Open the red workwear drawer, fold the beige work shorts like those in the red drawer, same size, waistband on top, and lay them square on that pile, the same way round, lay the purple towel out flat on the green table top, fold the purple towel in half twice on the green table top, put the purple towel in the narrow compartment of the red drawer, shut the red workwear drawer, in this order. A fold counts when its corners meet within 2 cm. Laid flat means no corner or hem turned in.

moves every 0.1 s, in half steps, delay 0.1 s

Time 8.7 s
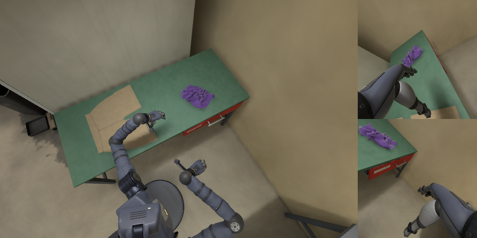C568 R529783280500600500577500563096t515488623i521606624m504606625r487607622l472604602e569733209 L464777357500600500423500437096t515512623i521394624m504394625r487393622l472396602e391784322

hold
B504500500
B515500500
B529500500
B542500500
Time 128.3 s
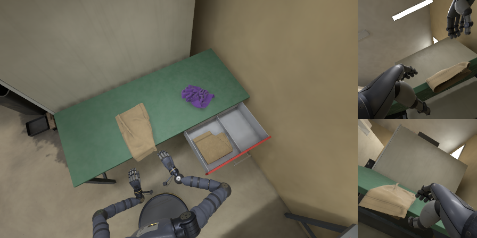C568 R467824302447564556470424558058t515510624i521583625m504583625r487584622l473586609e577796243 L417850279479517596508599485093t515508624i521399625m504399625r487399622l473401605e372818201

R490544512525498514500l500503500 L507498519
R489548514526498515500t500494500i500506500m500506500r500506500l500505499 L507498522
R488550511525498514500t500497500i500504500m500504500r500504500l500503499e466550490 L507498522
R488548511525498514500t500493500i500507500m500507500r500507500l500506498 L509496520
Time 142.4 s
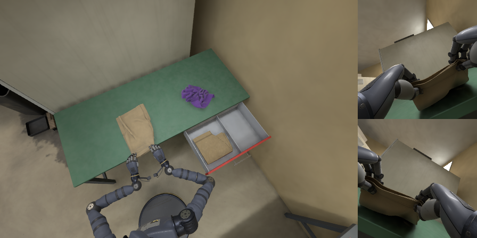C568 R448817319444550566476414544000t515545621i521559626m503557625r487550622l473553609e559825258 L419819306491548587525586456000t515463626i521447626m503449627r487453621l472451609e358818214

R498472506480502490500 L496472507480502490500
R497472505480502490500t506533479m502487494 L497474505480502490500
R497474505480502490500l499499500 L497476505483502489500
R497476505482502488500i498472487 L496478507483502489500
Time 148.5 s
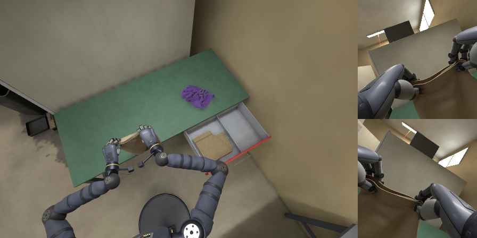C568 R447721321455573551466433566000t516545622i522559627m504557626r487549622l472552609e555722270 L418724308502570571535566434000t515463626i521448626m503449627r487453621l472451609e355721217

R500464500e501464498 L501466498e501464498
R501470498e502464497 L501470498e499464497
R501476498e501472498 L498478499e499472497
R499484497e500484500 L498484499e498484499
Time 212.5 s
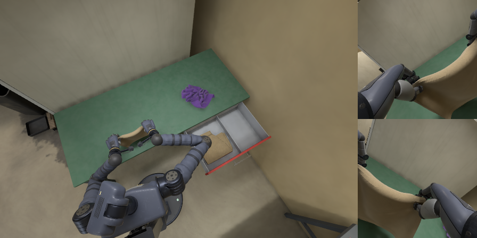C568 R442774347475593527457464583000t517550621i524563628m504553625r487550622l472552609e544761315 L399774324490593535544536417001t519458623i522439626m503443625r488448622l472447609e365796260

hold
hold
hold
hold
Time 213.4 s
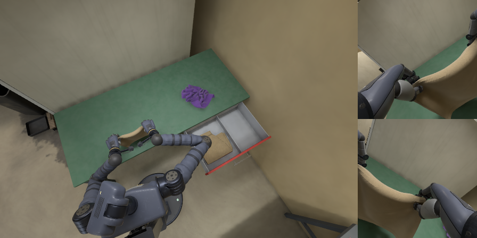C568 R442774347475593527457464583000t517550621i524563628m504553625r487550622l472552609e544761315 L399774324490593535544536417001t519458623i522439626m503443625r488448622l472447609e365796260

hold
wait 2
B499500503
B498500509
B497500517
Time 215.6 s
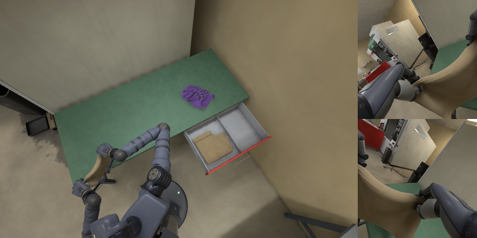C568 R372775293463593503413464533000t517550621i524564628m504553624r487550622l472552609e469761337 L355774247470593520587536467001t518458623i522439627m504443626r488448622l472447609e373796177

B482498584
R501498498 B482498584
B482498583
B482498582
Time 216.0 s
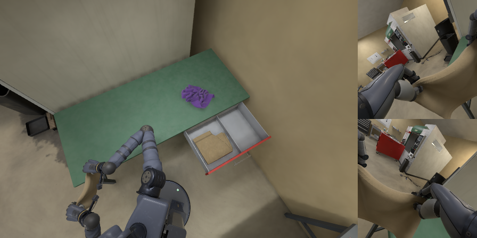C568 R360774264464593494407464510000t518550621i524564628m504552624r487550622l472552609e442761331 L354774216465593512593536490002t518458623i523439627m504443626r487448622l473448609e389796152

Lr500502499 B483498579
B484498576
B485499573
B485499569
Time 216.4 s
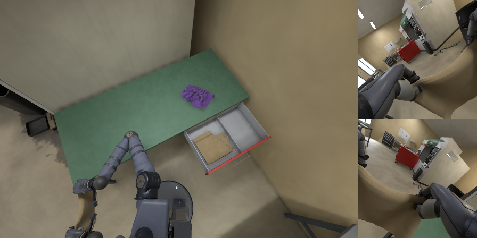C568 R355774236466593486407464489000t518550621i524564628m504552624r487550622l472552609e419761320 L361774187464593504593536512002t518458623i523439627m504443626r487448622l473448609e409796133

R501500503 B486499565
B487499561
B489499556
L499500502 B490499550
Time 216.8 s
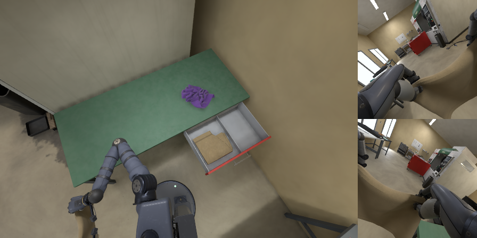C568 R356774214469593480411464472000t518550621i524564628m504552624r487550622l472552609e404761308 L371774167464593497589536529002t518458623i523439627m504443626r487448622l473448609e428796122

L499500502 B491499544
R501498503 B492499537
B494499531
L501498503 B495499524
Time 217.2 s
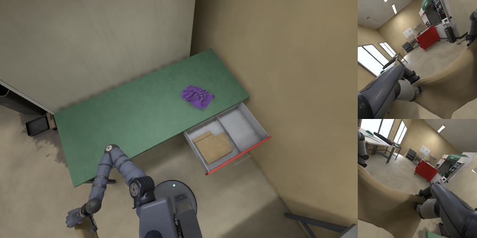C568 R358774200472593476415464462000t518550621i523564628m504552624r487550622l472552609e395761299 L379774155464593493585536539002t518458623i523439627m504443626r487448622l473448609e441796117

B496499517
R499500502 B498499510
R501500503 B499499504
B494499502
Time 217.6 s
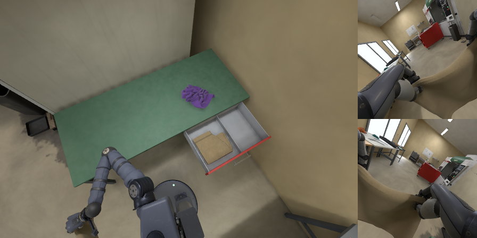C568 R359774196472593475416464459000t518550621i523564628m504552624r487550622l472552609e393761296 L381774152464593491584536542002t518458623i523439627m504443626r487448622l473448609e444796116

B486499501
B476499498
B468500495
B459500493
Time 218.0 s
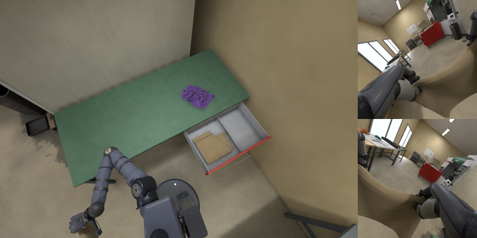C568 R368775197473593475417464458000t518550621i523564628m504552624r487550622l472552609e401761299 L390775153465593491583536543002t518458623i523439627m504443626r487448622l473448609e454796119

B452500494
B445500495
B440501495
B436501495
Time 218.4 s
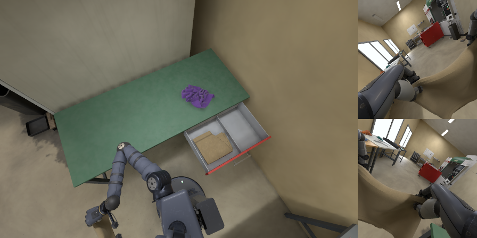C568 R389775206473593475416464458000t518550621i523564628m504552624r487550622l472552609e422761307 L411775162465593491583536542002t518458623i523439627m504443626r487448622l473448609e475796127

B432501496
B430501498
L502498501 B429501498
B430501499
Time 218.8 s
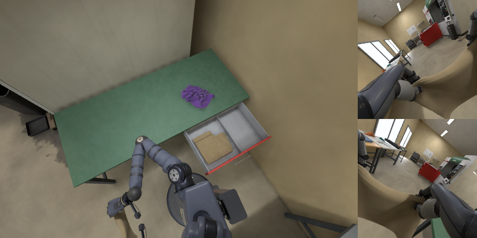C568 R417774217472593475416464459000t518550621i523564628m504552624r487550622l472552609e451761318 L439774173465593491583536542002t518458623i523439627m504443626r487448622l473448609e503796138

B431501499
B434501500
B438501501
B443501502
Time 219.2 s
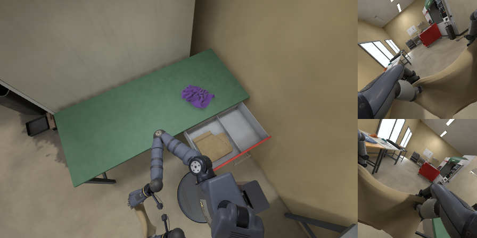C568 R444774227472593475416464459000t518550621i523564628m504552624r487550622l472552609e478761328 L466774183464593491584536542002t518458623i523439627m504443626r487448622l473448609e529796148

B449501502
B456501502
B464501502
B472501502
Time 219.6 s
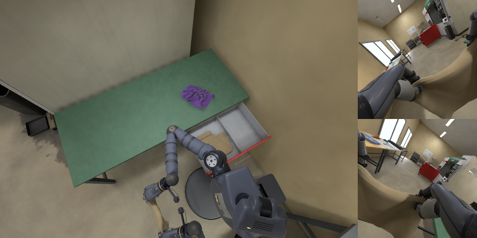C568 R463774234472593475416464459000t518550621i523564628m504552624r487550622l472552609e496761334 L484774190464593491584536542002t518458623i523439627m504443626r487448622l473448609e547796154

B481501502
B490500502
B497501500
B500501494
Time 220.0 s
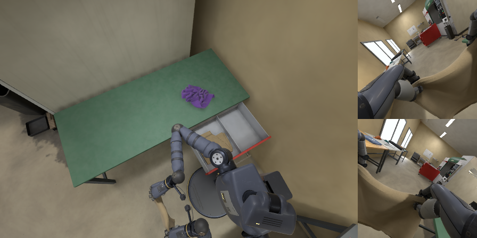C568 R468774235472593475416464459000t518550621i523564628m504552624r487550622l472552609e501761336 L489774191464593491583536542002t518458623i523439627m504442626r487448622l473448609e553796156

B500501485
B499501477
R504498505 B499501470
L502498504 B499501465
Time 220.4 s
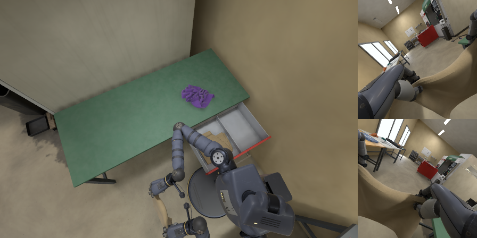C568 R468775243471593477414464464000t518550621i523564628m504552624r487550622l472552609e507761341 L487774198464593493586536537002t518458623i523439627m504443626r487448622l473448609e548796159

B499501459
B498501453
R501498503 B498501447
B497501442
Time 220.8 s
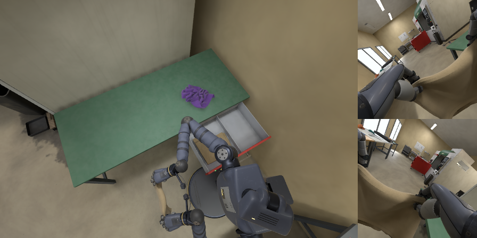C568 R470775261468593481410464476000t518550621i524564628m504552624r487550622l472552609e523761353 L482775213464593498590536525002t518458623i523439627m504443626r487448622l473448609e538796166

B497501437
L502498501 B497501433
B497501429
L500500500500502500500 B497501425
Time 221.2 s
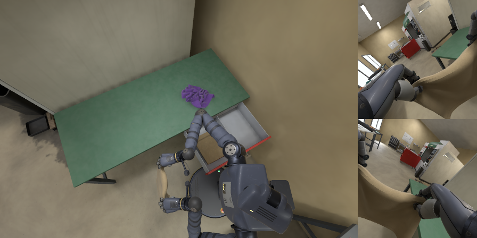C568 R478774286465593488407464494000t518550621i524564628m504552624r487550622l472552609e548761366 L481774237464593506593536507001t519458623i523439627m504443626r487449622l473448609e526796180

L502498501 B497501422
B497501419
B497501417
B497501416
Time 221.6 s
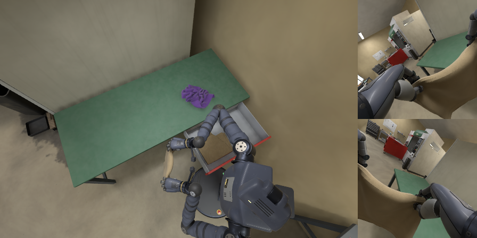C568 R494774314463593496408464517000t517550621i524564628m504552624r487550622l472552609e582761374 L485774265466593514592536483001t519458623i522439627m504443626r487449622l473448609e515796199

B497501415
B497501415
B497501415
Rr500499500 B497501416
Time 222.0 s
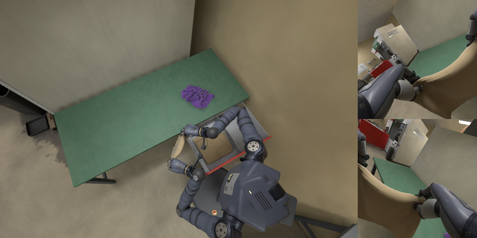C568 R518775338463593506415464539000t517550621i524563628m504552624r487550622l472552609e618761374 L497774293471593522585536461001t520457623i522439627m504444626r487449621l473448609e509796221

B497501417
B497501419
B497501422
B498501425
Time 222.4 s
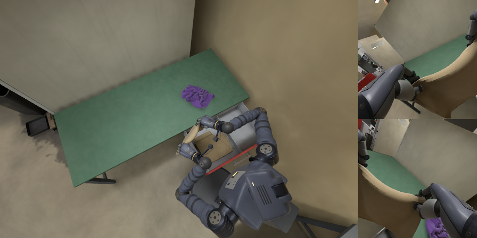C568 R546774354466593514427464559000t517550621i524563628m504552624r487549622l472552609e652761365 L515774316477593529573536441001t520457623i522439627m504444626r487449621l473448609e509796243

B498502429
B498502432
B498502437
Lt501462477 B498502443
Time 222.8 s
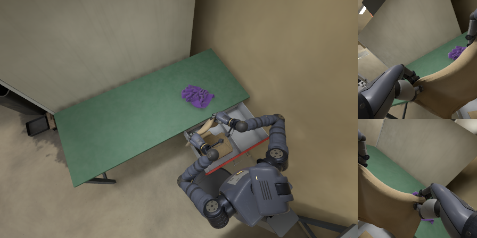C568 R571774362470593521441464572000t517550621i524563628m504552624r487549622l472552609e677761352 L533774331484593533559536428001t521457623i522439627m504444625r487450621l473448609e513796261

B498502448
B499502454
B499502460
R497500501 L498500499 B500502466
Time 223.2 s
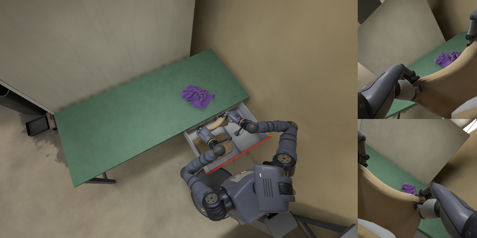C568 R590774365473593525451464580000t517550620i524563628m504552624r487549622l472552609e693761340 L548774339488593535548536420000t521457623i522439627m504444625r487450621l473448609e518796273

B500502472
B500502478
R498498499 L497498498 B500502485
L497498498500498500500 B500502493
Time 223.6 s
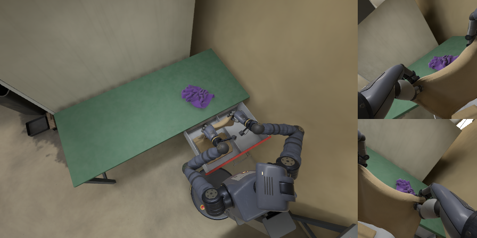C568 R598774365475593527457464583000t517550620i524563628m504552624r487549622l472552609e700761333 L555774343491593535543536417000t521457623i522439627m504444625r487450621l473448609e520796278

hold
R498500499 L498500499500500500500
hold
hold
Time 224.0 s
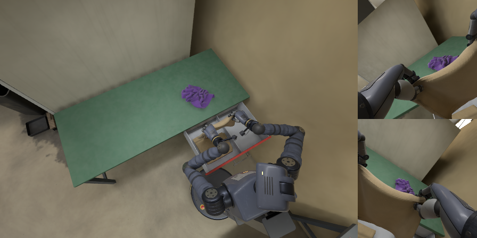C568 R598775365475593527457464583000t517550620i524563628m504552624r487549622l472552609e700761333 L555774343491593535543536417000t521457623i522439627m504444625r487450621l473448609e520796279

B500500500
hold
hold
hold
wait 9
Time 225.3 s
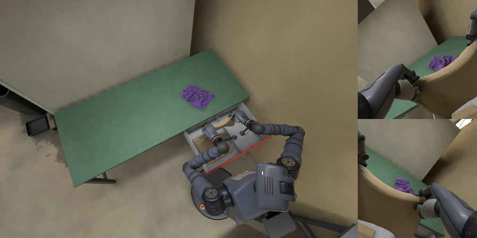C568 R598775365475593527457464583000t517550620i524563628m504552624r487549622l472552609e700761333 L555774343491593535543536417000t521457623i522439627m504444625r487450621l473448609e520796278

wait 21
L500500500
R498500503 L499502502
R495504508 L496504507
R492508516502498501500 L491506513
R489514524 L489512521502498501500
R484520532502498501500 L484520528503498502500
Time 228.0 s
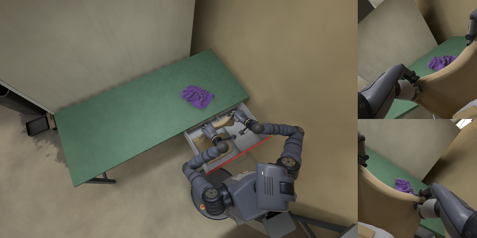C568 R597776368474593527457464582000t517550620i524563628m504552624r487549622l472552609e699762333 L553776345490593535543536417000t521457623i522439627m504444625r487450621l473448609e520796277

R481526537503498502500 L484526532
R479532539503498502500 L483532534504498500500
R482536539503498502500 L484536532
R484540532503498502500 L484540528503498502500
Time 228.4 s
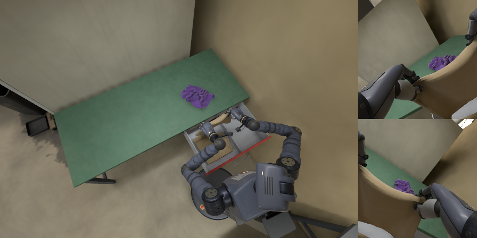C568 R593782376473592528456462581000t517550620i524563628m504552624r487549622l472552609e696766334 L550782352489592537544538419000t521457623i522439627m504444625r487450621l473448609e517798274

R488544526503498502500 L488544523503498502500
R490548520503498502500 L491548518503498502500e487510475
R491550513503498502500 L491552513504500500500e487510472
R493554510503500502500 L493554510504500500500e491512470
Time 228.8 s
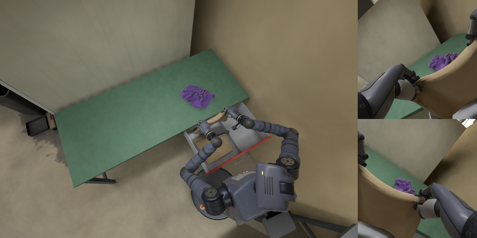C568 R590792382471591530455460580000t517550620i524563628m504552624r487549622l472552609e694771332 L547792357487591539545540420000t521457623i522439627m504444625r487450621l473448609e515800268

R495554508503502502500 L495554508503500502500e494510472
R496554507503500502500 L496552507503500502500
R497554508503500502500 L496554507
R498556506503500502500e495522485 L497556505503500502500
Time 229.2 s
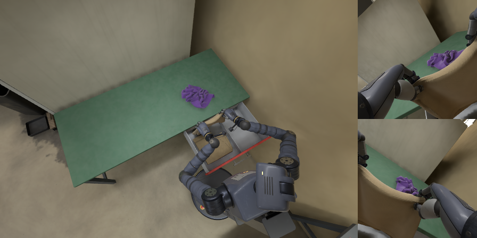C568 R589804384470590532455457579000t517550620i524563628m504552624r487549622l472552609e693777329 L546804359486590541544543421000t521457623i522439627m504444625r487450621l473448609e514802263

R497556505503500502500e494522487 L497554505
R497554505503500502500 L497554505504500500500
R498554503503502502500 L498556503504500500500
R500554500505502503500 L501556498505500503500
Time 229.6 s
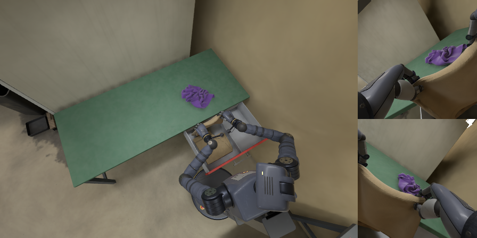C568 R588816385469589534456455578000t517550620i524563628m504552624r487549622l472552609e692782325 L545816361485589543544545422000t521457623i522439627m504444625r487450621l473448609e515805258

R502554494505500503500 L503552492505500503500e501506479
R507544490505500503500 L504544491505500503500
R507534490 L505534489
R505522492504500500500 L505522492503500499500
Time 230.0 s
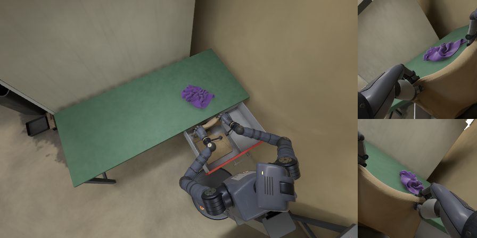C568 R589827384467587537457452576000t517550620i524563628m504552624r487549622l472552609e691788320 L546827360483587546543548424000t521457623i522439627m504444625r487450621l473448609e516806254

R503512495 L503512495
R502506497
hold
hold
